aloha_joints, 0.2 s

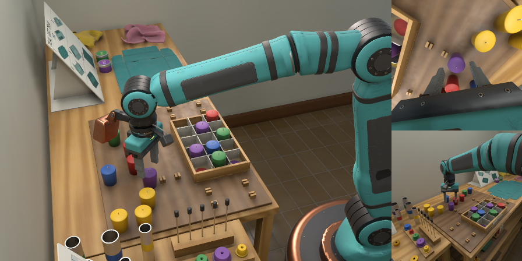R joints -6 9 97 0 74 29, 740 68 83, 0 0 -100, 40 92 0, 57. Camera 538 885 827, 7 -80 -60, -100 -8 -1
[-0.100, 0.163, 1.689, -0.002, 1.289, 0.509, 0.52]

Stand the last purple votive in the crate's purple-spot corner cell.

[-0.100, 0.170, 1.719, -0.002, 1.252, 0.509, 0.52]
